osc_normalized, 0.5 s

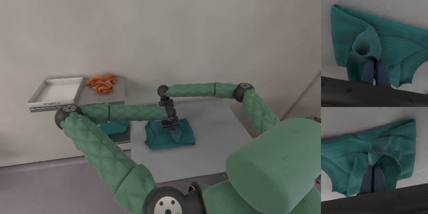R 778 128 146, -16 -18 -97, 5 -98 18, 3. L 632 127 149, 21 -16 -96, -5 98 -17, 7. Base. Camera -26 284 966, 73 -9 -67, -10 -99 2

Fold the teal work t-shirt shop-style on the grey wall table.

[-0.013, 0.287, -0.248, -0.072, -0.006, -0.001, 0.96, -0.016, 0.294, -0.255, -0.076, -0.003, -0.002, 0.86, 0.000, 0.000, 0.000]
